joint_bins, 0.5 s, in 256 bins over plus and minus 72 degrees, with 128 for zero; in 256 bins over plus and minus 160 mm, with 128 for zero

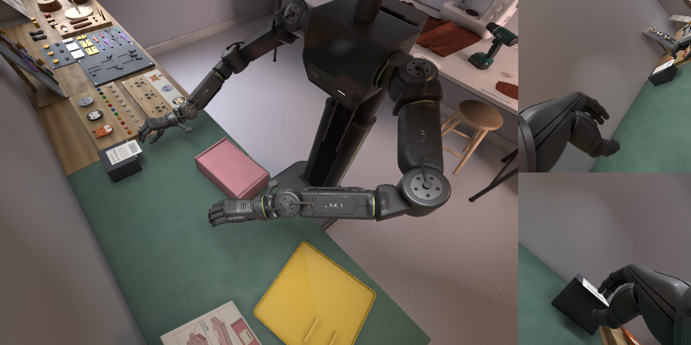R joints 31 44 -49 63 -85 -21 146, 669 -383 861, 74 -3 -67, 67 -3 74, 26, tips 13 19 104, 20 58 105, 5 58 106, -8 34 55, -17 33 50. L joints 72 46 -92 91 22 -11 58, 639 112 972, 42 -32 -85, -68 51 -53, 35, tips 12 -15 105, 18 -63 105, 3 -63 105, -11 -64 102, -23 -66 92. Torso joints 764. Base. Camera 761 394 1629, -38 -42 -83, -78 63 4

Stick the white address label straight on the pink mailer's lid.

146 117 114 101 104 128 159 82 128 128 128 128 128 128 128 128 128 128 128 128 128 128 128 128 128 128 128 128 128 128 111 128 128 128 128 128 128 128 128 128 128 128 128 128 128 128 128 128 128 128
